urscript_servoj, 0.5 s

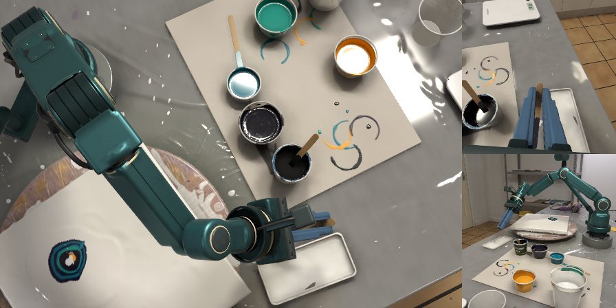R joints 32 48 77 -122 -48 -98, 470 -96 110, 60 37 -70, 48 -87 -5, 9. Camera 370 -212 873, -8 22 -97, 94 34 0
servoj([0.5619, 0.8423, 1.3449, -2.1248, -0.8460, -1.7134])
rq_move(226)

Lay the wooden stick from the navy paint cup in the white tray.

servoj([0.6010, 1.2025, 0.6277, -2.4090, -1.0844, -1.4007])
rq_move(234)
